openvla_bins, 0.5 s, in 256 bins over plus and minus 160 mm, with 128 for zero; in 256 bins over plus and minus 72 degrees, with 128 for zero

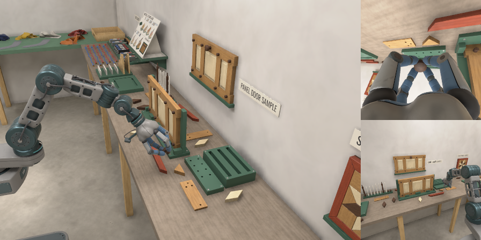R -68 125 1298, 63 71 30, 52 -68 52, 25, tips 0 -22 156, 20 0 157, 0 22 157, -23 0 157. Base. Camera 888, 2 -87 -49

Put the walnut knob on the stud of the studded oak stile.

116 97 167 102 112 108 16 128 128 128 128 128 129 128 128 128 128 128 128 128 128 128
